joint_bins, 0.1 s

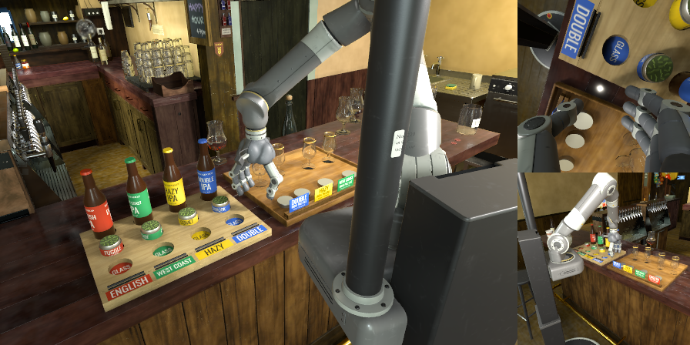R joints 28 40 58 117 -61 56 3, 509 155 92, 1 1 -100, 78 63 1, 69, tips 0 -47 176, 30 45 178, 0 45 178, -30 45 178. Torso joints 988. Base. Camera -376 403 622, 85 -25 -46, -29 -95 -4

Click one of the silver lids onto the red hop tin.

133 126 126 129 132 124 137 114 128 128 128 128 128 128 128 128 128 128 128 128 128 128 128 128
